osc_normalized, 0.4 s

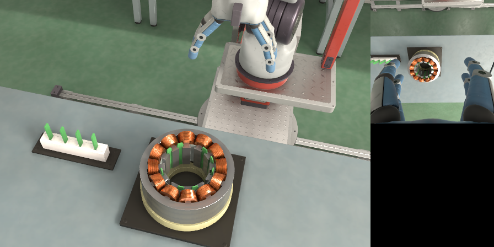R 619 -77 339, 0 0 -100, 0 100 0, 126, tips 18 -74 147, 18 74 147, -18 74 147, -18 -74 147. Base. Camera 1202 -42 856, -60 -13 -79, -23 97 1

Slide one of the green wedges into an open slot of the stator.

[0.086, -0.258, -0.107, -0.001, -0.015, -0.103, -0.69, 0.000, 0.082, 0.001, 0.000, -0.082, 0.002, 0.000, -0.082, 0.002, 0.000, 0.082, 0.002, 0.000, -0.004, 0.000]
